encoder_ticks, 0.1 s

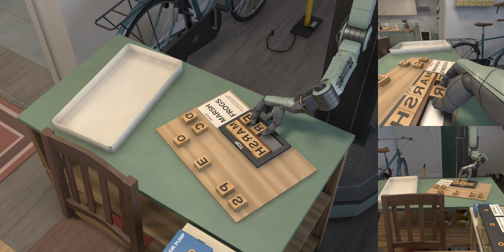R joints 0 0 96 -52 -89 129, 527 -195 841, 49 -34 -80, -50 -86 6, 25, tips 19 25 149, 19 87 150, 8 52 85, -13 49 78. Torso joints 696. Camera 1613 183 2130, -57 -35 -75, -46 88 -6
2053,2052,3143,1452,1040,3511,25,19,25,149,19,87,150,8,52,85,-13,49,78,696

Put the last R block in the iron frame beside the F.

2014,2074,3078,1357,1006,3517,25,19,25,149,19,86,149,8,52,87,-13,48,79,696
